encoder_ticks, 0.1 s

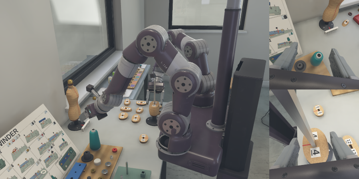R joints 32 22 45 84 -149 -73 -160, 332 -230 128, -22 73 -64, 96 28 -1, 71. L joints 10 -11 42 121 134 27 23, 461 182 225, 74 -21 -64, -29 -96 -3, 73. Torso joints 695. Base. Camera -178 877 756, 46 -79 -41, -87 -49 -3
2417,2302,2562,3002,356,1214,223,71,2157,1922,2529,3425,3575,2358,2314,73,695,0,0,2048

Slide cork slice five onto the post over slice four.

2440,2310,2531,2977,338,1168,241,71,2157,1922,2529,3425,3575,2357,2314,73,695,0,0,2048
